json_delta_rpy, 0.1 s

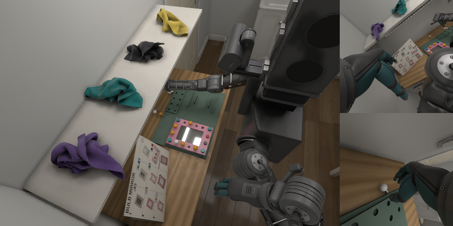R 646 -331 84, -30 -26 -92, 67 -75 0, 43, tips 15 18 124, 24 76 125, 6 75 125, -10 40 66. L 72 374 574, 0 0 -100, -100 0 0, 96, tips 15 12 123, 21 -106 124, 4 -106 125, -13 -107 122. Base. Camera 159 537 1250, 28 -47 -84, -93 -36 -11

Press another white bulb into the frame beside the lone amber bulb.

{"right": {"position": {"x": 0.0, "y": -0.8, "z": -10.5}, "grip": 0.45}}
